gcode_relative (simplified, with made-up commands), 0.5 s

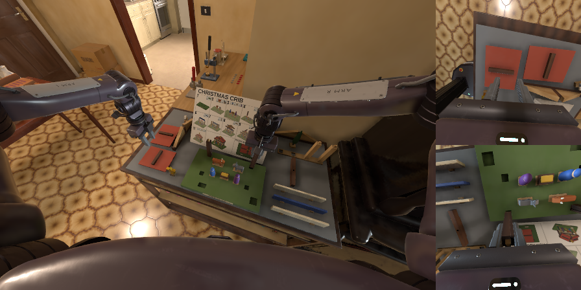R 494 -133 145, 0 -1 -100, 26 96 0, 19. L 544 361 143, 0 -1 -100, 99 -17 0, 36. Base. Head 4 52. Camera 132 7 674, 61 4 -79, 7 -100 0

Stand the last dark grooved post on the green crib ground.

T1 G91 G1 X-0.8 Y1.9 Z-7.8 A-0.1 B0.0 C0.5 S0.0
